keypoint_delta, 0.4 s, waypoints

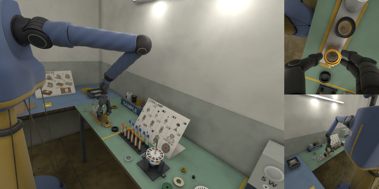R -272 648 1112, 0 100 0, 52 0 86, 54, tips 0 -39 176, 15 38 178, -15 37 178. Base. Camera 730, 4 36 93, 100 -10 0

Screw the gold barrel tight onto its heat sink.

R501499499552500486449501514t500500500i500500500m500500500 B500500500
